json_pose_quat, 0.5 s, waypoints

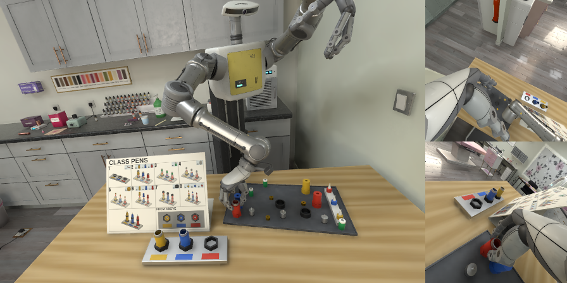R 566 -402 57, 0 0 -100, -27 -96 0, 23, tips 15 27 134, 26 66 135, 7 67 136, -11 43 68. L 693 -203 585, -42 -54 -73, -79 -17 59, 104, tips 9 10 133, 25 -112 135, 6 -113 135, -11 -113 131. Base. Camera 1109 -708 593, -83 38 -40, 46 88 -12
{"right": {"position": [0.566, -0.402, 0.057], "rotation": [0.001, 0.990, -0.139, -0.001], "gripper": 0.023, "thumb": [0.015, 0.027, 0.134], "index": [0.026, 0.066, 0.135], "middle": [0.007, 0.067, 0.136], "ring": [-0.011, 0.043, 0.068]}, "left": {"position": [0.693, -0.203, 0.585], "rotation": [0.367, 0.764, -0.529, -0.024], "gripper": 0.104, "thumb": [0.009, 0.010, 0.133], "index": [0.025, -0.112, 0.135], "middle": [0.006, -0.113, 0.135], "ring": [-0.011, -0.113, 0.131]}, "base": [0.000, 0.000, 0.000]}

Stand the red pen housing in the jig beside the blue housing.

{"right": {"position": [0.579, -0.408, 0.078], "rotation": [0.001, 0.994, -0.107, -0.002], "gripper": 0.008, "thumb": [0.016, 0.042, 0.131], "index": [0.025, 0.061, 0.134], "middle": [0.007, 0.059, 0.133], "ring": [-0.011, 0.044, 0.062]}}
